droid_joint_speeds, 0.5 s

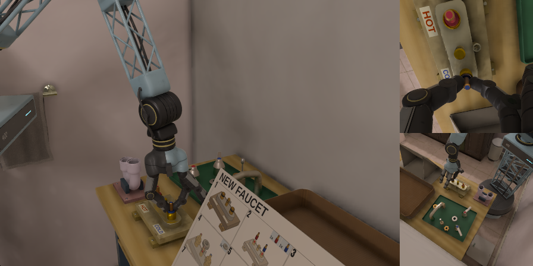R joints 4 41 -16 118 33 22 -52, 618 -161 899, 6 1 -100, 99 10 6, 5, tips 0 -15 175, 30 103 173, 0 14 177, -30 94 177. Torso joints 592. Camera 597 -1047 1453, 11 93 -36, 99 -12 -1

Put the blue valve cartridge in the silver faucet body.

[0.03, 0.04, 0.03, -0.01, 0.01, -0.03, -0.02, 1.00, 0.000, 0.000, 0.000, 0.000, 0.000, 0.000, 0.000, 0.000, 0.000, 0.000, 0.000, 0.000, -0.001]
